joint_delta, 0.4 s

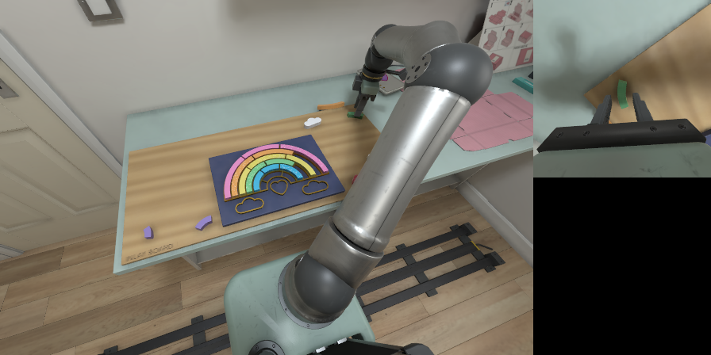R joints 56 40 29 75 -19 70 -86, 517 -376 844, 0 0 -100, -87 50 0, 38. Torso joints 333. Base. Head -17 55. Camera 1 129 1333, 55 -17 -82, -30 -96 0

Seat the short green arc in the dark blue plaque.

R509509513509486488509500 B500500500 E499500
